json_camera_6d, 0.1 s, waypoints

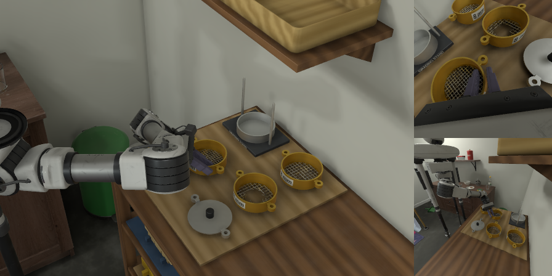R 2 82 1576, 74 54 41, -5 65 -76, 17. Camera 1138, 0 -76 -65
{"arm": {"position": [0.002, 0.082, 1.576], "rotation": [0.671, -0.540, -0.507, -0.051, 0.649, -0.759], "gripper": 0.017}}

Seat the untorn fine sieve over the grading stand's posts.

{"arm": {"position": [0.002, 0.084, 1.578], "rotation": [0.667, -0.535, -0.518, -0.060, 0.654, -0.754], "gripper": 0.000}}
